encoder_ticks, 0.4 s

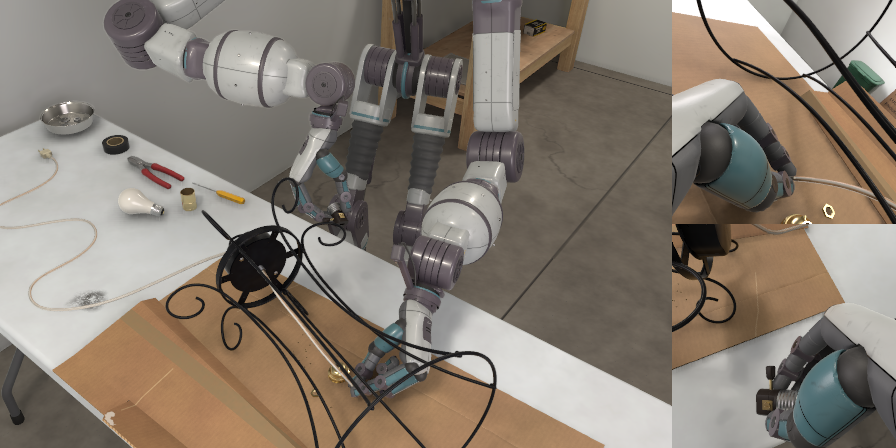R joints 85 33 -94 125 -140 89 -20, 532 49 855, 7 56 -83, 52 -73 -44, 20, tips 22 37 153, 30 78 154, 6 78 154. L joints 36 12 -5 85 13 -40 75, 860 230 768, 56 -62 -54, -67 -73 14, 0, tips 18 -52 152, 27 -66 155, 9 -56 79. Torso joints 494. Camera 1541 467 1667, -73 -30 -61, -38 92 0
3015,2421,982,3470,455,3065,1821,20,22,37,153,30,78,154,6,78,154,2452,2185,1995,3016,2198,1594,2901,0,18,-52,152,27,-66,155,9,-56,79,494

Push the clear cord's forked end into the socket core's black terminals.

3015,2421,982,3470,455,3065,1821,6,25,68,141,29,58,147,7,67,150,2452,2185,1995,3016,2199,1595,2901,8,22,-37,153,23,-78,155,9,-54,92,494
